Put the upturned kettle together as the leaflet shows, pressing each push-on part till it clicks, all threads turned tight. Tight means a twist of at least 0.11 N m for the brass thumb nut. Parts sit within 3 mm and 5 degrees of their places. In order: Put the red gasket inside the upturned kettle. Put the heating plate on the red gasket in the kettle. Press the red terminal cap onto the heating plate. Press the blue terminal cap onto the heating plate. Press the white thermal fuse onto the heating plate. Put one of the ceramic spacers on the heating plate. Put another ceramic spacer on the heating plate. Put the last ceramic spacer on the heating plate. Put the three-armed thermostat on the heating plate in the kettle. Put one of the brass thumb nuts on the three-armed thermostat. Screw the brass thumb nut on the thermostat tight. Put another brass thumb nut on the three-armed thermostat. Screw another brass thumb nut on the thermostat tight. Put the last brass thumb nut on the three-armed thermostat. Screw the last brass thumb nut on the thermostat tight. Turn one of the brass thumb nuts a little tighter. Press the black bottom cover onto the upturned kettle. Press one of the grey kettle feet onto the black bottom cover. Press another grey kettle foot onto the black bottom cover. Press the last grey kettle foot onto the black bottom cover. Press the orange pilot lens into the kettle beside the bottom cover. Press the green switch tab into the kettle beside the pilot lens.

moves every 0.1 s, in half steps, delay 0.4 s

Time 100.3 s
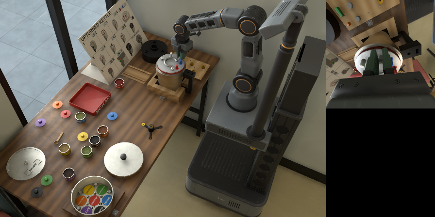C551 R522811583501600501575500434012e589725545

hold
hold
hold
hold
R500480500
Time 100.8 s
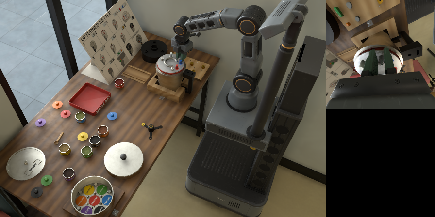C551 R522812583501600501575500434017e589725545

R500460500
R499448496500498500500
R493444486500496500528
R482448463500488500500
R471460440500480500500
R462484421500474500500
R458506412498468500500
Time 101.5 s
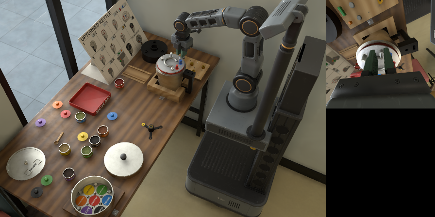C551 R522805583501600501575500434017e592725544

R456522411498466500500
R457530413500466502500
R461538416500466502500
R462542419498464500500
R463544423498464500500
